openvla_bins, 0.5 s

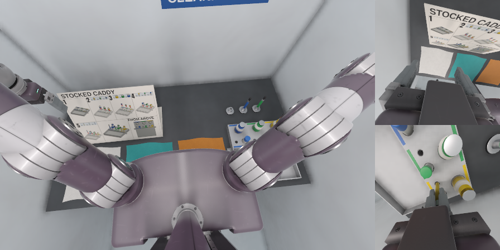R 457 43 803, 0 41 91, 17 -90 40, 11. L -500 -54 586, 0 41 91, 100 -9 4, 94. Base. Head -6 66. Camera 855, 0 -41 -91

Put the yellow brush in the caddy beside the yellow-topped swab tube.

129 132 135 128 128 128 0 128 128 128 128 128 128 255 128 128 128 128 128
